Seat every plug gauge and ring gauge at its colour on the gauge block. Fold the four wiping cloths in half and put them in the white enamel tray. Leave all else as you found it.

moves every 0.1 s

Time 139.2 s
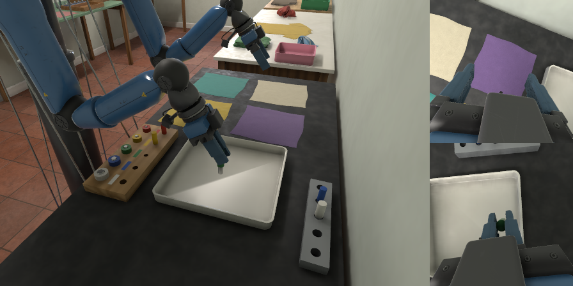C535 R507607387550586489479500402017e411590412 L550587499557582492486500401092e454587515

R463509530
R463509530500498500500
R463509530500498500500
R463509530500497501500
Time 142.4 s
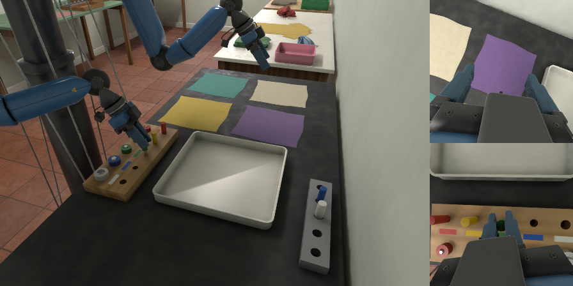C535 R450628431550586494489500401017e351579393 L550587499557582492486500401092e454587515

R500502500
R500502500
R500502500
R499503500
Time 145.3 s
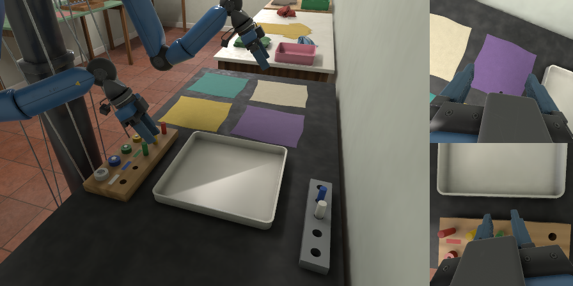C535 R460618425550586494489500401034e355583407 L549587499557582492486500401092e454587515

R540486479
R540487480500501500500
R541488482500502500500
R542488484500503500500
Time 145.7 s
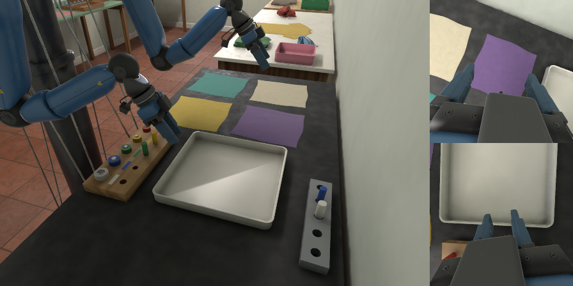C535 R478612416550586494488500401034e374590417 L550587499557582492486500401092e454587515

R542488485500503500500
R542488486500503500500
R542488485500503500500
R542488485500503500500
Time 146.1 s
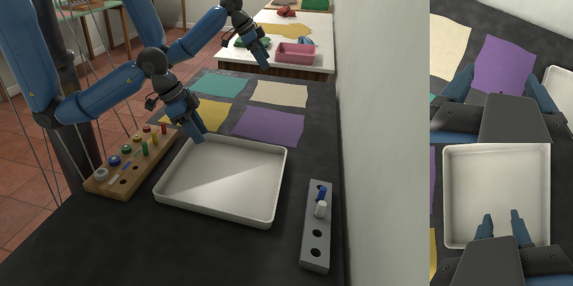C535 R497607410549587492484501401034e396592417 L550587499557582492486500401092e454587515

R541488485
R542488484499502500500
R542488485499503500500
R541488485500503499500
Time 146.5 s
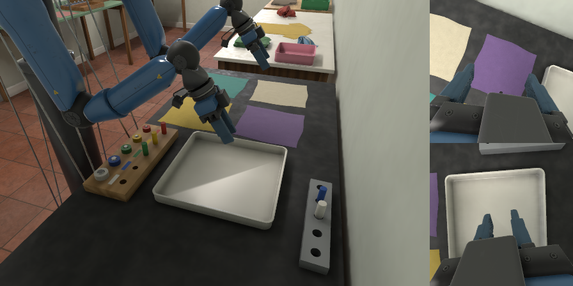C535 R516602403549587490480500402034e417588415 L550587499557582492486500401092e454587515

R541488485500503499500
R542488485500503500500
R542487485500503500500
R542487485500503499500
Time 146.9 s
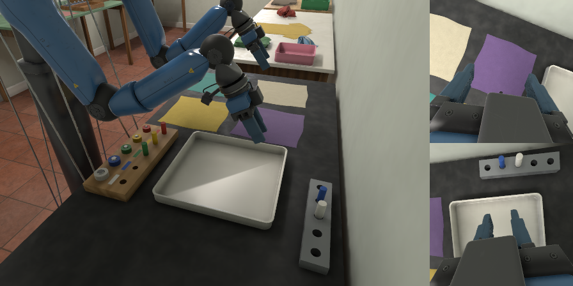C535 R535597396548587488476500403034e435581412 L550587499557582492486500401092e454587515

R541488485500502499500
R541488485500502500500
R541488485500503500500
R538489487
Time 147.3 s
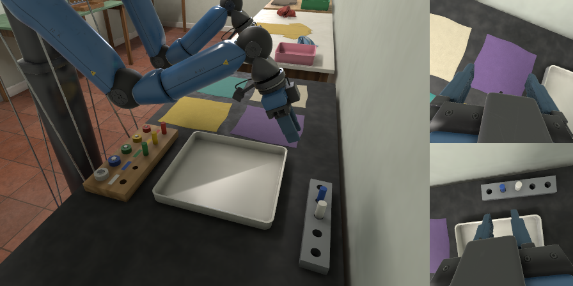C535 R553592389547587486472500404034e451569408 L550587499557582492486500401092e454587515

R534490488500502499500
R526492491500502499500
R518495494
R509497497
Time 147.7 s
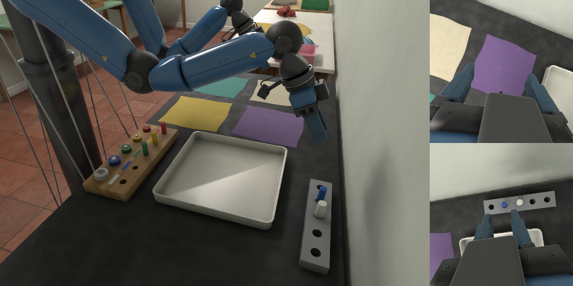C535 R565589385547587485470500405034e461559406 L550587499557582492486500401092e454587515

hold
hold
hold
hold
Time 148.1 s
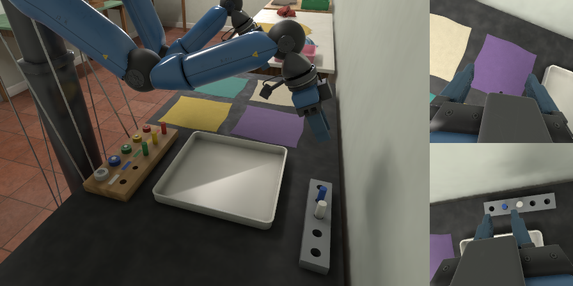C535 R566588385548587485470501405034e462558406 L550587499557582492486500401092e454587515

hold
R500501500 L500501500
R500506500e501505500 L500505500e500505500
R500512500e501512500 L499512500e500512500
R500518500e500518500 L499518500e500518500
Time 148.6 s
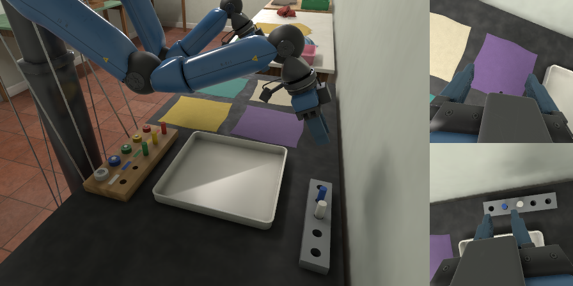C535 R566591385548587485470501405034e462561406 L549590499557582492486500401092e453590515

R500522500e500520500 L500522500e498521500
R500525500e499521501 L500525500e497521501
R500523500e500520500 L500523500e498520500
R499520500e500520500 L500519500e500520500
